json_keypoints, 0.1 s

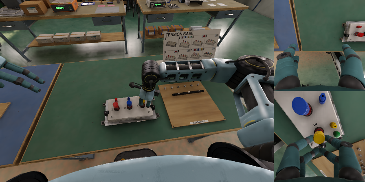R 381 -94 96, 0 0 -100, 89 -46 0, 21, tips 18 -19 131, 19 18 131, -19 6 127, -19 -6 127. L 378 362 311, 0 0 -100, 0 -100 0, 112, tips 19 66 131, 19 -66 131, -19 -66 131, -19 66 131. Base. Camera 125 -8 572, 57 -8 -81, -13 -99 0
{"right": {"points": [381.6, -93.3, 215.6, 363.3, -84.2, 95.6, 399.7, -103.1, 95.6], "thumb": [18.1, -18.8, 130.6], "index": [18.6, 18.4, 131.0], "middle": [-18.6, 6.3, 126.9], "ring": [-18.6, -6.2, 127.0]}, "left": {"points": [378.2, 362.0, 430.8, 378.0, 296.2, 310.8, 378.0, 427.9, 310.8], "thumb": [18.6, 66.1, 131.0], "index": [18.6, -66.1, 131.0], "middle": [-18.6, -66.1, 131.0], "ring": [-18.6, 66.1, 131.0]}, "base": [0.0, 0.0, 0.000]}

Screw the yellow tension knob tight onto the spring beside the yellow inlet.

{"right": {"points": [374.5, -85.5, 215.2, 368.1, -74.5, 95.2, 380.3, -97.0, 95.3], "thumb": [18.1, -8.7, 127.5], "index": [18.6, 4.4, 126.0], "middle": [-18.6, 5.3, 125.9], "ring": [-18.6, -5.2, 126.0]}, "left": {"points": [378.6, 361.9, 430.4, 378.3, 296.2, 310.3, 378.3, 427.9, 310.5]}, "base": [0.1, -0.1, 0.000]}
